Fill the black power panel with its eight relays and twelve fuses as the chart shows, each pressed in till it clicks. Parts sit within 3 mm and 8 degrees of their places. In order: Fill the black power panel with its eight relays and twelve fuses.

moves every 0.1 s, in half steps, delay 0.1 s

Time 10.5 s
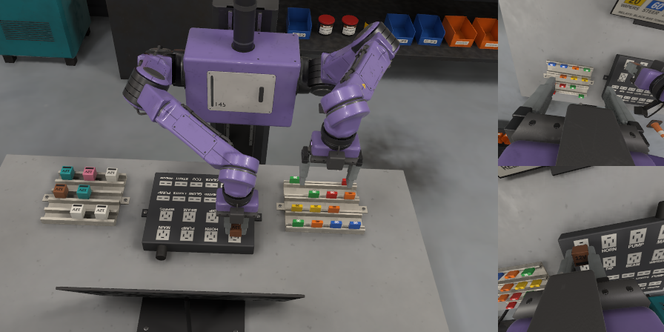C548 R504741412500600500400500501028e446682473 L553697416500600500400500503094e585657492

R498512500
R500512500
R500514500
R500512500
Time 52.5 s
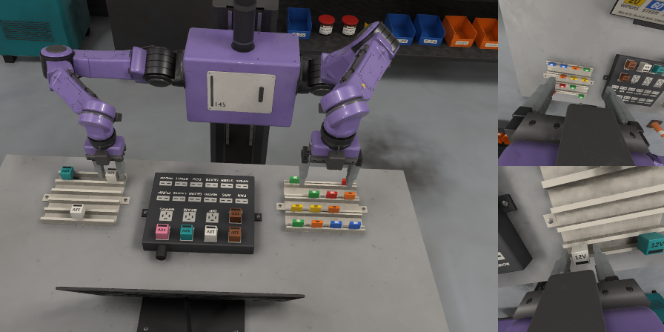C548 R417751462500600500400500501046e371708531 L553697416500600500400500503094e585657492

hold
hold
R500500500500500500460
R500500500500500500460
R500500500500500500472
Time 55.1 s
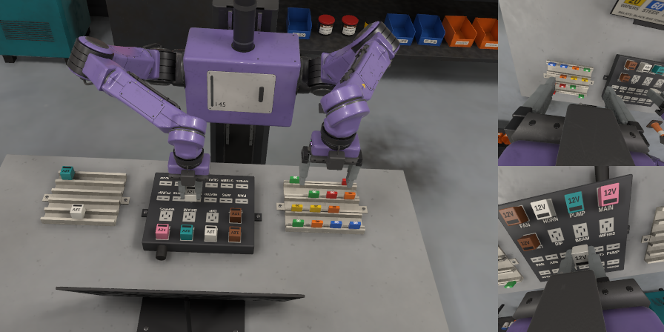C548 R477734432499600501400499501028e414672486 L553697416500600500400500503094e585657492

R553532473
R528536483
R508530492
hold
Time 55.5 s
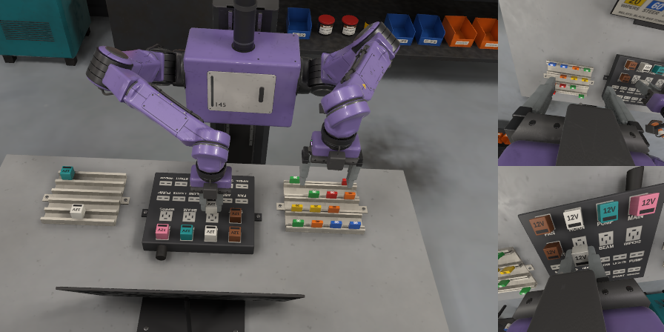C548 R489739427500600500400500501028e425674480 L553697416500600500400500503094e585657492

hold
hold
hold
R500506500
R500512500
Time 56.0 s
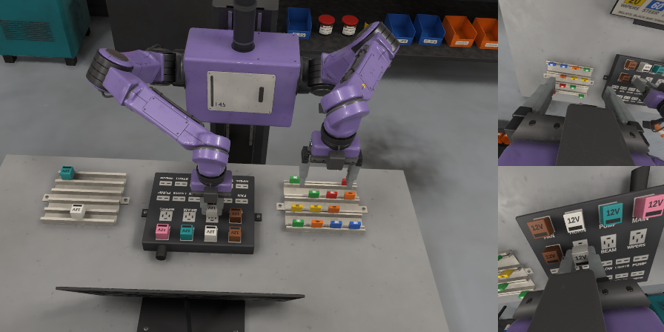C548 R489741427500600500400500501028e424675480 L553697416500600500400500503094e585657492

R500522500
R500526500e496514492
R500528500e496516490
R500530500
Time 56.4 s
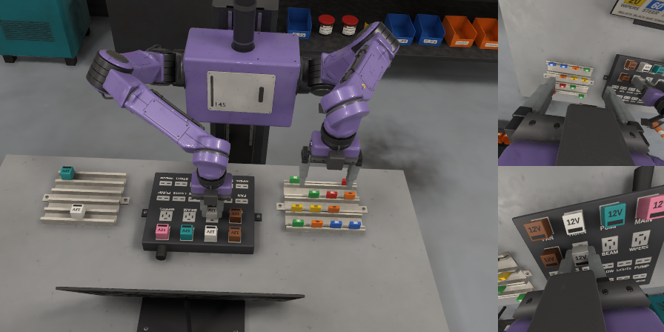C548 R489744426500600500400500501028e424676479 L553697416500600500400500503094e585657492

R500526500
R500522500
R500506500
R500498500
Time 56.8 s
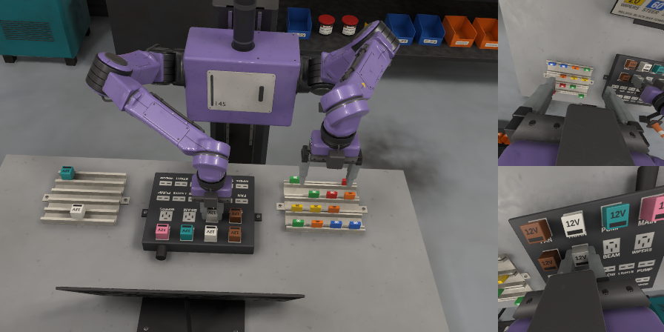C548 R489746426500600499400500501028e424677478 L553697416500600500400500503094e585657492

hold
R500496502
hold
hold
R500496502500500500518
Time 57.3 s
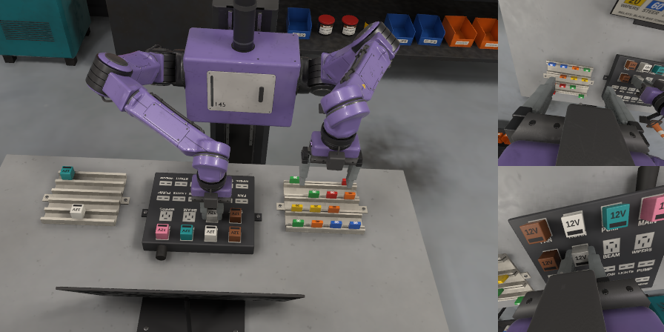C548 R489746426500600500400500501028e424677478 L553697416500600500400500503094e585657492

hold
hold
hold
R500498498
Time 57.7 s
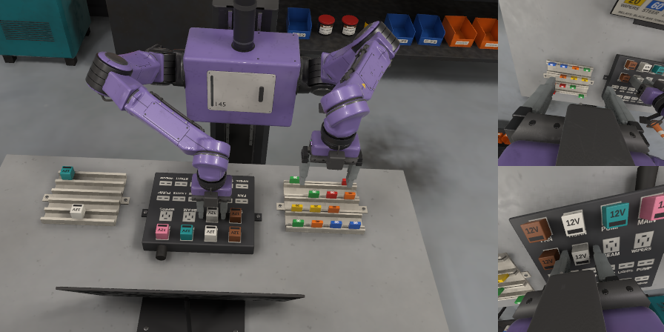C548 R489745427500600500400500501046e424676478 L553697416500600500400500503094e585657492

R500478498
R496456500
R480454502
R458470503e468494517
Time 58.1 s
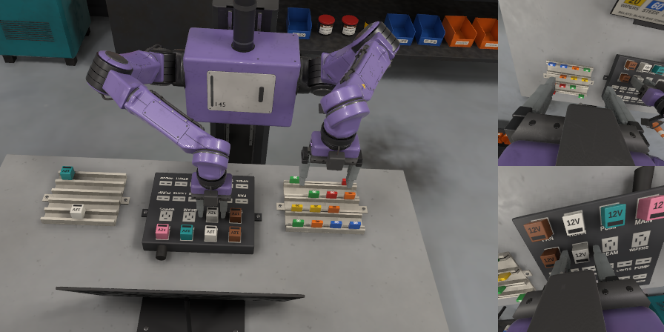C548 R489742426500600500400500501046e424675479 L553697416500600500400500503094e585657492

R426488502e442504521
R400496502e425510528
R382498503e415512538
R376500505e413516542
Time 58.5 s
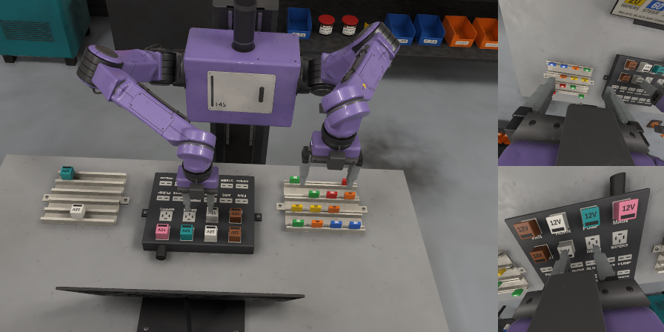C548 R478738427500600500400500501046e416675483 L553697416500600500400500503094e585657492

R372500505e417520546
R370502505e421522548
R370500505e427524550
R370500505e433526549
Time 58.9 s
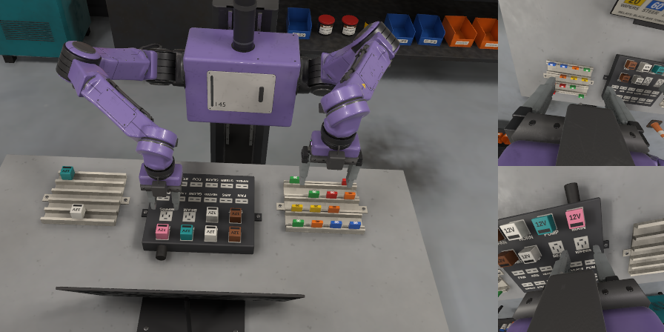C548 R457738428501600500400501501046e401678491 L553697416500600500400500503094e585657492

R372500505e439528549
R372500505e445530549
R370500503e451532547
R370502503e455532547
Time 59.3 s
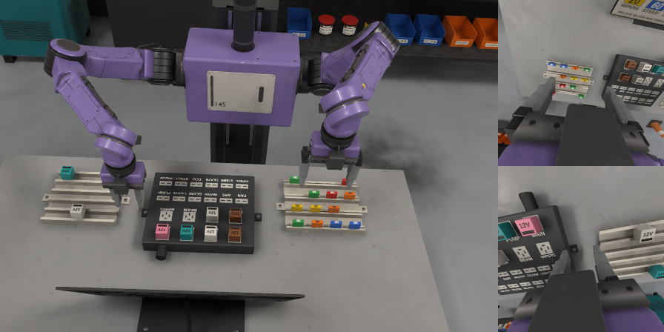C548 R434738428501600500400501501046e390683500 L553697416500600500400500503094e585657492

R372504503e461532541
R380506503e467530537
R396514504e475530527
R416522504
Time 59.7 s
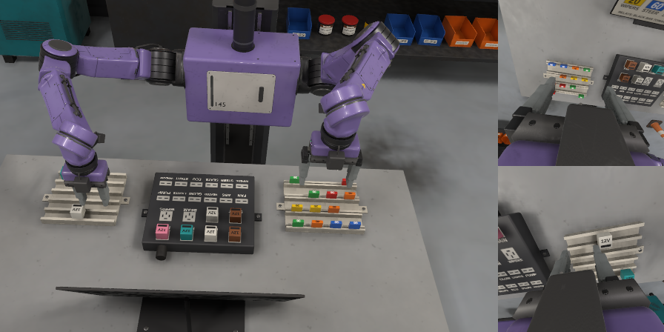C548 R412739429501600500400501501046e382688508 L553697416500600500400500503094e585657492

R448530501
R476532501
R494524500
R500514500
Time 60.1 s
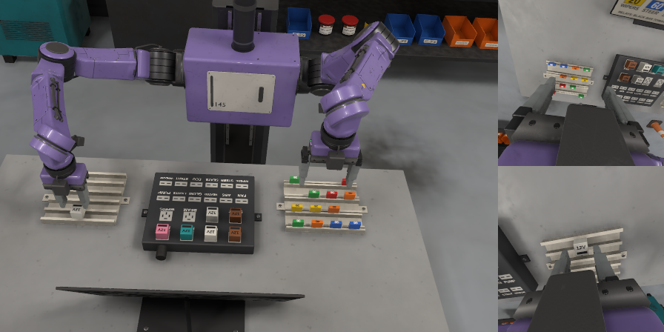C548 R401743429500600500400500501046e380692511 L553697416500600500400500503094e585657492

hold
hold
hold
R500512500
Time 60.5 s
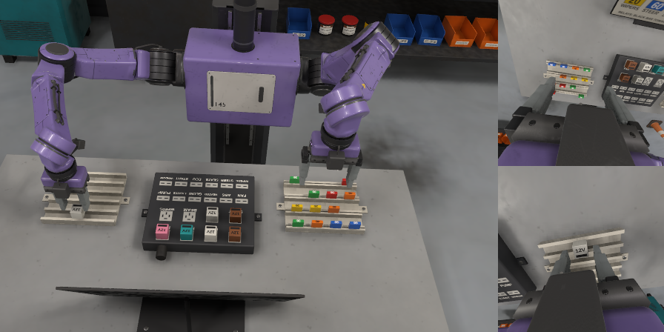C548 R401745429500600500400500501046e379693511 L553697416500600500400500503094e585657492

R500526500
R500534500
R500530500
R500520500
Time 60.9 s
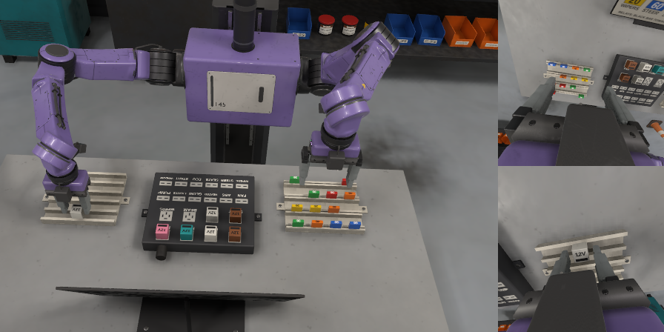C548 R401749429500600500400500501046e379694510 L553697416500600500400500503094e585657492

hold
hold
hold
R502498500500500500460
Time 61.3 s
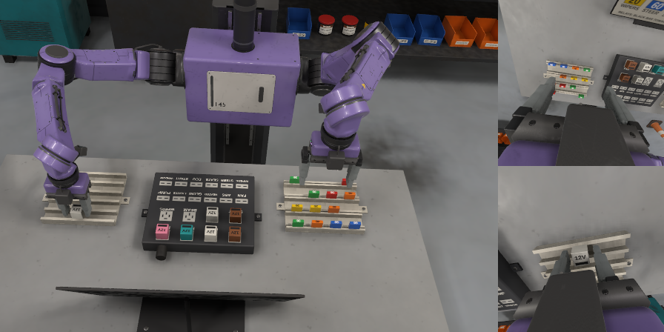C548 R401751429500600500400500501046e379695510 L553697416500600500400500503094e585657492

R502498500500500500460
R500498500500500500472
hold
R500496500
R500476500
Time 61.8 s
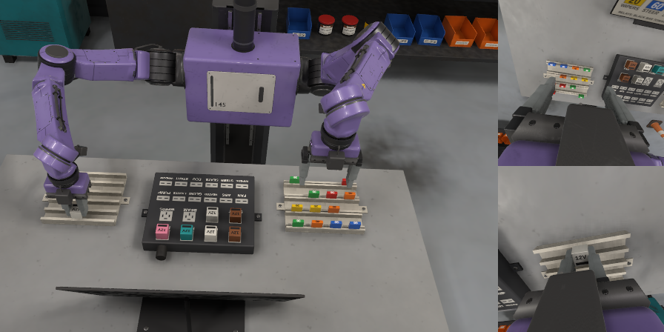C548 R401751429500600500400500501028e379694510 L553697416500600500400500503094e585657492

R502454500
R506432500
R516426502
R546434499e516472488
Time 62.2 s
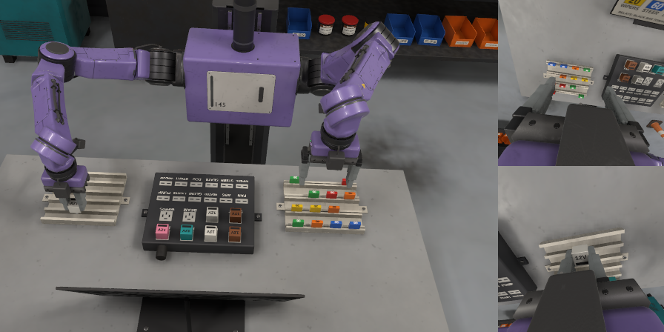C548 R402743429500600500400500501028e380692511 L553697416500600500400500503094e585657492

R578450498
R608470496
R624486495
R630496495e541468457
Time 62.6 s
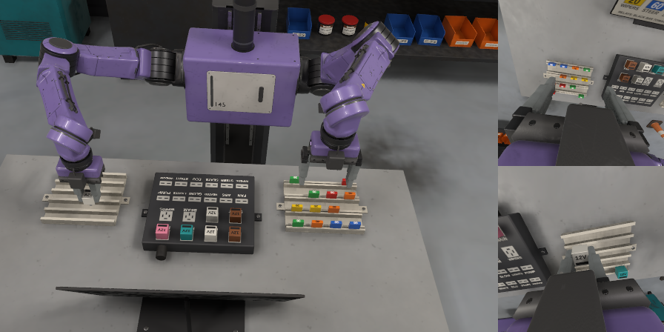C548 R415734429500600500400500501028e383687507 L553697416500600500400500503094e585657492

R632500497e545472455
R632500497e551472451
R634500497e559470451
R634500495e565470451
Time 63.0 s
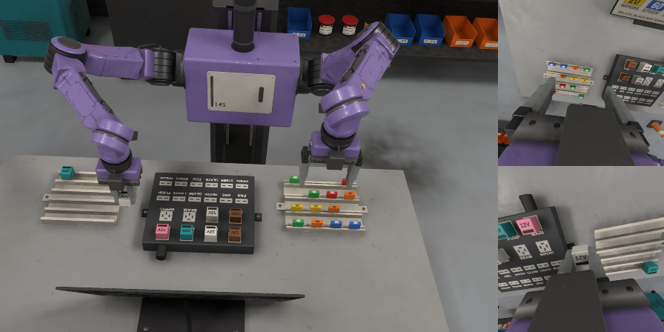C548 R438734428499600500400499501028e391681500 L553697416500600500400500503094e585657492

R634500495e571474450
R630504495e573478450
R622508497e573484454
R602518498e563492461
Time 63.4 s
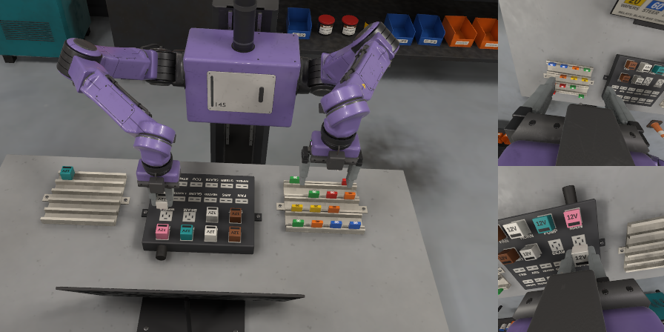C548 R461734427499600500400499501028e403676491 L553697416500600500400500503094e585657492

R580526498e549500469
R548534497e528508477
R522534498
R504524500
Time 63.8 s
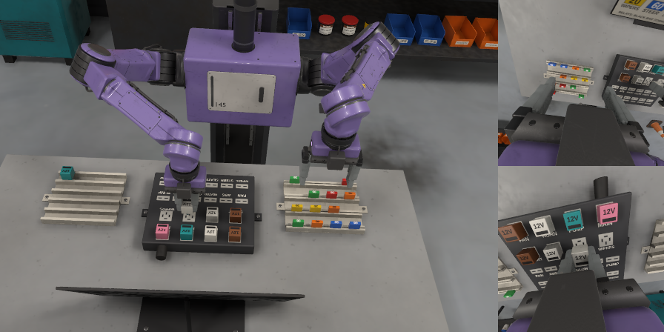C548 R474739427500600500400500501028e413675485 L553697416500600500400500503094e585657492

hold
hold
R500500500
hold
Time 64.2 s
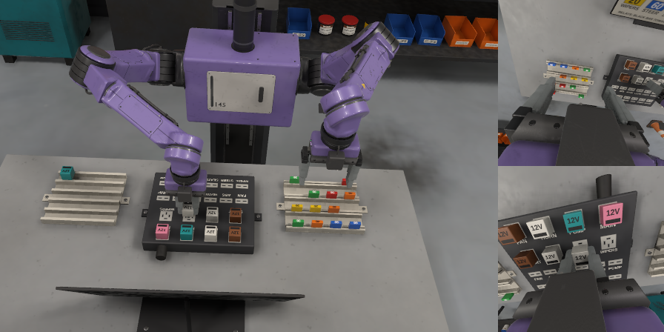C548 R474741427500600500400500501028e413676484 L553697416500600500400500503094e585657492

hold
R500506500
R500510500
R500520500
R500526500
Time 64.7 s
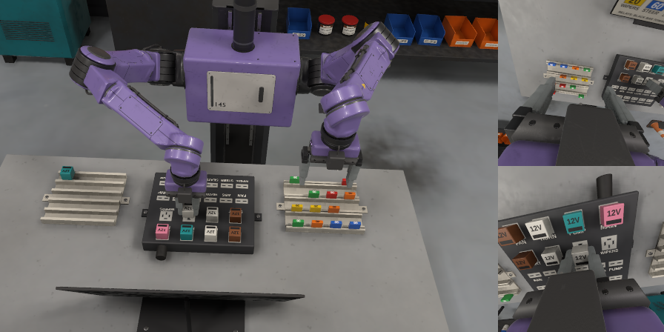C548 R474742427500600500400500501028e413676484 L553697416500600500400500503094e585657492

R500530500
R500530500
R500526500
R500522500
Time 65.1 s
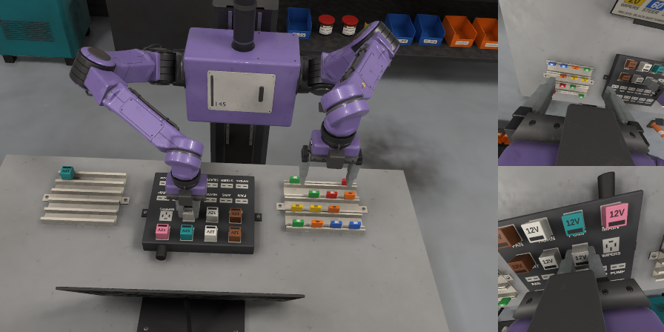C548 R474745427500600499400500501028e413677483 L553697417500600500400500503094e585657492

R500508500
R500500500
R500498500
hold
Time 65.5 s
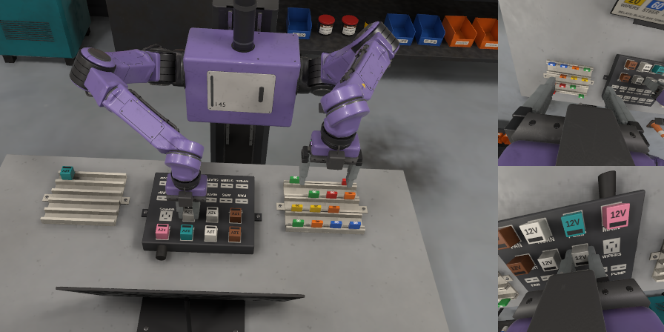C548 R474746427500600500400500501028e413677483 L553697416500600500400500503094e585657492

hold
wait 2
R500498500500500500518
hold
hold
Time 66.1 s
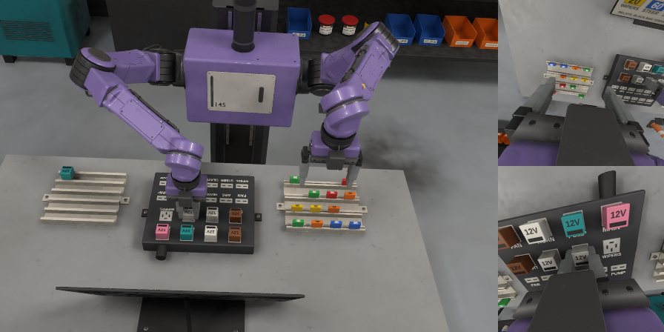C548 R474746427500600500400500501040e413677483 L553697416500600500400500503094e585657492

hold
R500496500
R500476500e498496502
R496454502e496490508
R480454508
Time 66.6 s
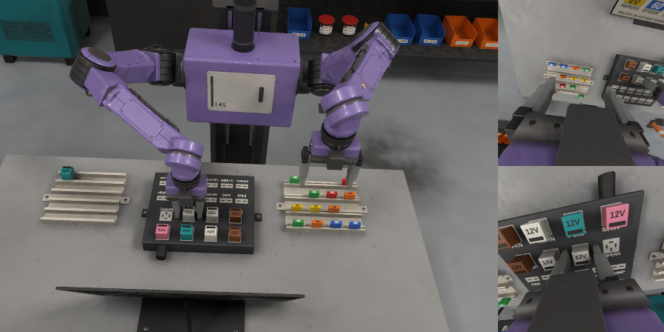C548 R474745427500600500400500501046e413677483 L553697416500600500400500503094e585657492

R458468517
R427486530
R401496540e417510556
R381498547e403520570
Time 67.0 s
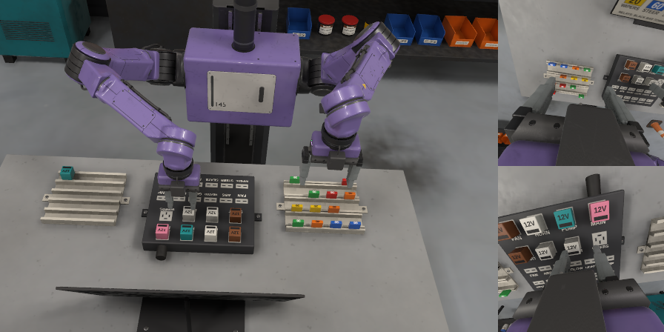C548 R468738429500600500400500501046e408675488 L553697416500600500400500503094e585657492

R373500551e402530578
R369500551e408536584
R369500553e414544588
R369500553e422552590
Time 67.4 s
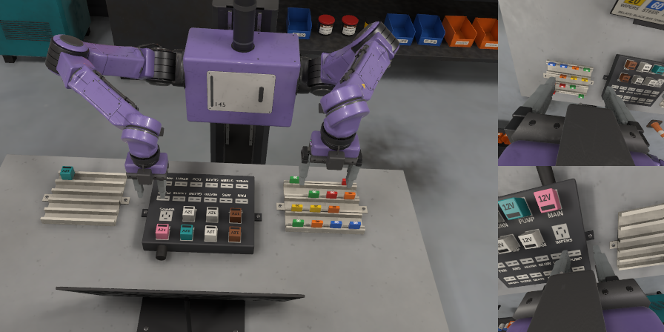C548 R447738437501600499400501501046e391679501 L553697416500600500400500503094e585657492

R371500553e430562590
R371502553
R369502553
R369502551
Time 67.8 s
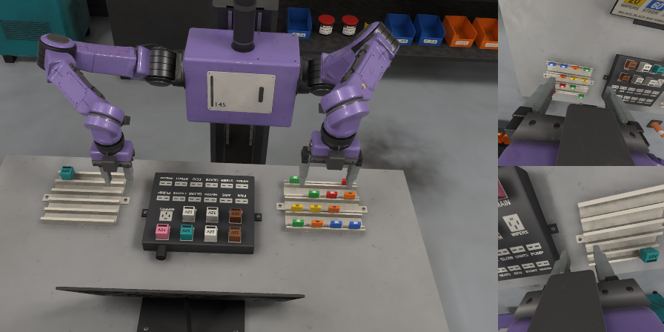C548 R424738446501600499400501501046e378690517 L553697416500600500400500503094e585657492

R369502551
R373502551
R379506549
R395516542
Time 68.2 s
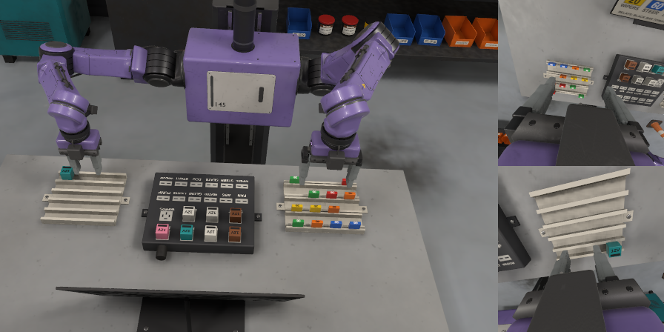C548 R402738455501600499400501501046e372706531 L553697416500600500400500503094e585657492

R415524532e499560536
R446532519e501536528
R472532511
R492524504
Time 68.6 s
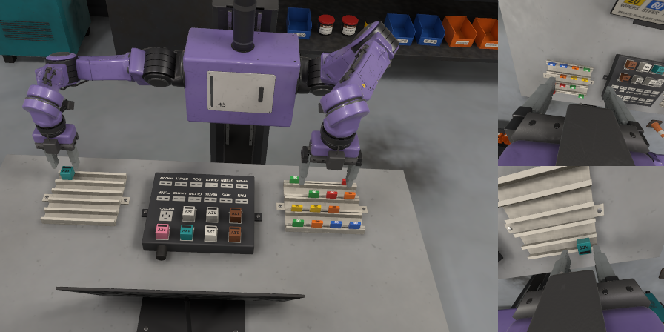C548 R387742461501600499400501501046e371718538 L553697416500600500400500503094e585657492

hold
hold
hold
R500514500
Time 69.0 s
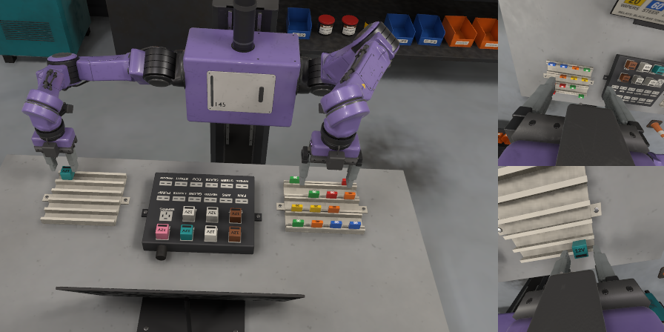C548 R386745462500600500400500501046e371719539 L553697416500600500400500503094e585657492

R502528500
R502534500
R502530500
R500518500
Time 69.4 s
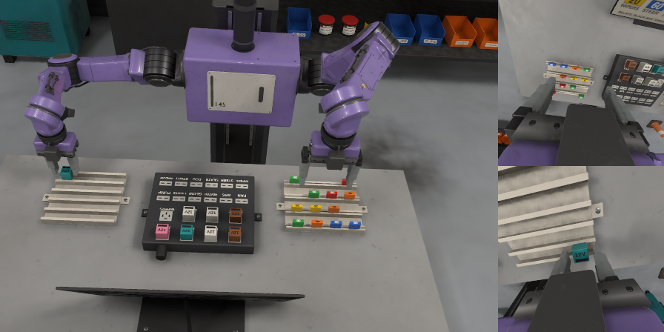C548 R386749462500600500400500501046e371721540 L553697416500600500400500503094e585657492

hold
R500502500
hold
hold
R500500500500500500460
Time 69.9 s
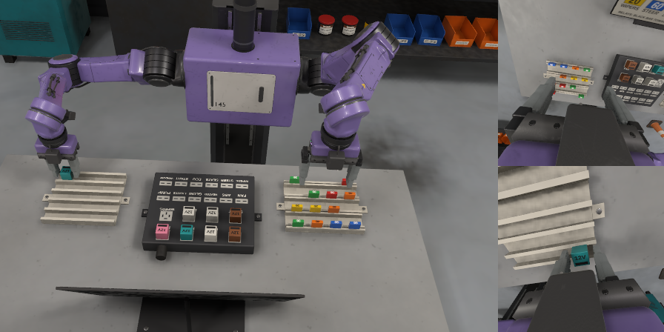C548 R386751462500600500400500501046e371722540 L553697416500600500400500503094e585657492

R500500500500500500460
R500500500500500500463
hold
R500496500
R500476500
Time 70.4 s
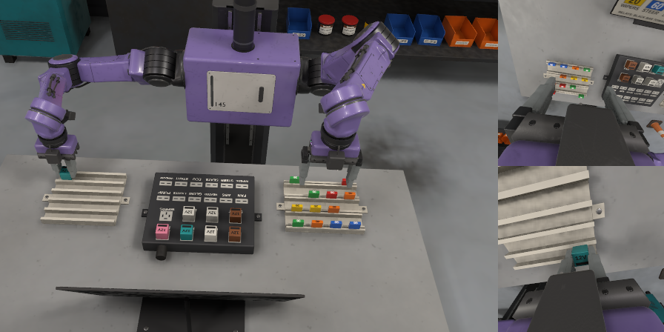C548 R386751462500600500400500501028e371722540 L553697416500600500400500503094e585657492

R502452500
R506432498
R514426494
R540434481
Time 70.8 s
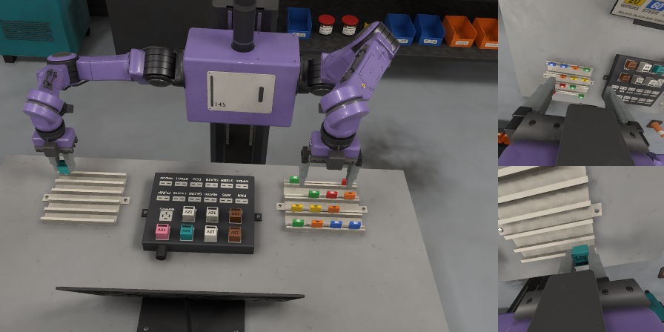C548 R386743462500600500400500501028e371719539 L553697416500600500400500503094e585657492

R567448469
R595470456
R609486450
R615496446
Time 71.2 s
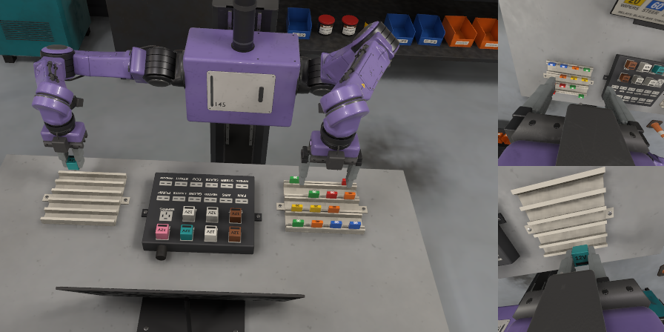C548 R398734456500600501400500501028e371708532 L553697416500600500400500503094e585657492

R615500446
R615500446
R615500446
R617500445
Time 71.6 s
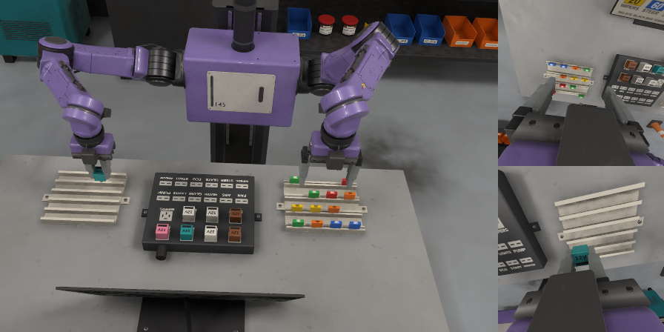C548 R417734447499600501400499501028e376694520 L553697416500600500400500503094e585657492

R617500445e556450419
R617500443e564458417
R615502446e568466419
R613504446e574468422
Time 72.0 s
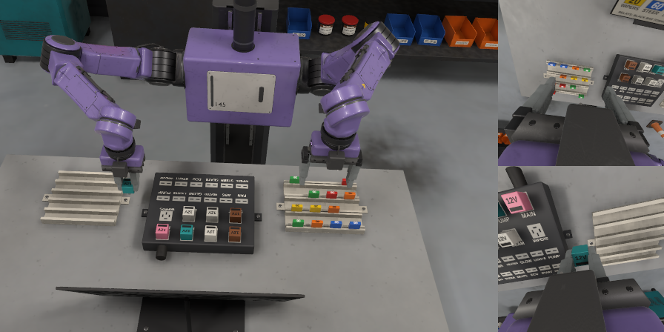C548 R437734437499600501400499501028e386683505 L553697416500600500400500503094e585657492

R607508450e575476430
R591516456e565488441
R571526466e549500453
R542534479
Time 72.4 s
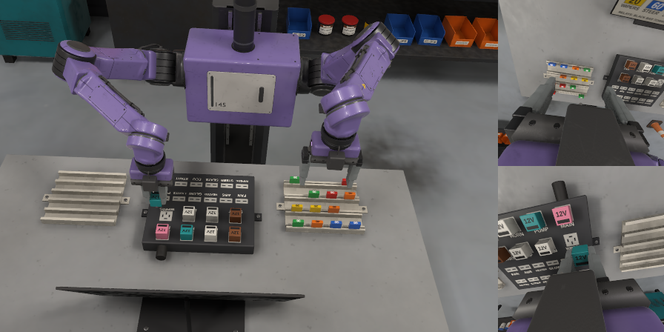C548 R455736429499600501400499501028e399678493 L553697416500600500400500503094e585657492

R518534492
R502524498
R498512500
hold
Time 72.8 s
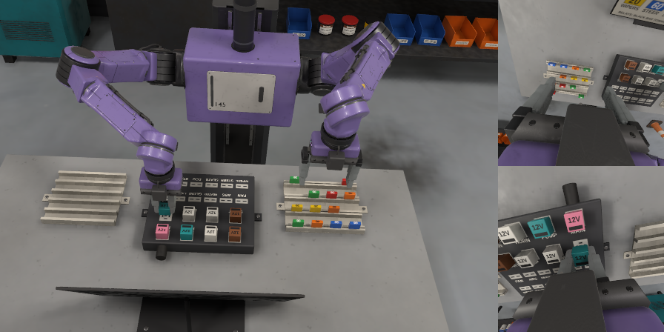C548 R459741427500600500400500501028e402680489 L553697416500600500400500503094e585657492

hold
hold
R500504500
R500510500
R500520500
